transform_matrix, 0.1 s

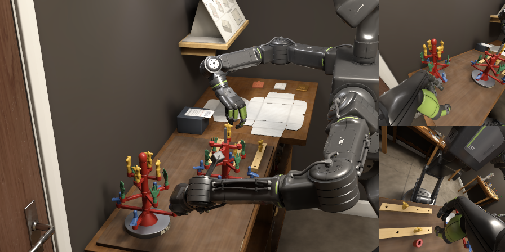R 426 -177 172, 0 1 -100, -88 48 0, 20, tips 15 29 124, 24 64 126, 7 64 125, -10 40 66, -22 39 59. L 414 352 165, -19 -58 -79, -95 31 0, 23, tips 15 -20 125, 15 -73 125, 7 -43 74, -10 -41 66, -22 -39 60. Base. Camera 82 1457 926, 27 -87 -42, -96 -29 -3
right matrix: -0.477 -0.879 -0.002 0.426 -0.879 0.477 0.006 -0.177 -0.005 0.005 -1.000 0.172; gripper: 0.020; thumb: 0.015 0.029 0.124; index: 0.024 0.064 0.126; middle: 0.007 0.064 0.125; ring: -0.010 0.040 0.066; little: -0.022 0.039 0.059
left matrix: -0.246 -0.950 -0.190 0.414 -0.754 0.311 -0.579 0.352 0.609 0.001 -0.793 0.165; gripper: 0.023; thumb: 0.015 -0.020 0.125; index: 0.015 -0.073 0.125; middle: 0.007 -0.043 0.074; ring: -0.010 -0.041 0.066; little: -0.022 -0.039 0.060
base: 0.000 0.000 0.000

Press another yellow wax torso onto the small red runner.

right matrix: -0.256 -0.967 0.001 0.427 -0.967 0.256 -0.006 -0.198 0.005 -0.002 -1.000 0.126; little: -0.021 0.039 0.059
left matrix: -0.247 -0.950 -0.190 0.414 -0.754 0.312 -0.578 0.352 0.609 0.001 -0.793 0.165; thumb: 0.015 -0.021 0.125; index: 0.016 -0.073 0.125; middle: 0.006 -0.044 0.074; little: -0.021 -0.039 0.059
